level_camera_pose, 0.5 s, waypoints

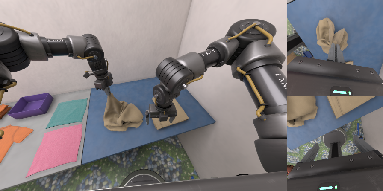R 80 445 248, 0 100 0, 100 0 7, 110. L -225 426 438, 0 100 0, 23 0 97, 3. Base. Camera 682, 0 72 70, 100 0 0
R520611312500600500600500507110 L444607360500600500523500597003 B500500500

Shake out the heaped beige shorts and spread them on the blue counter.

L447587359500600500524500597001
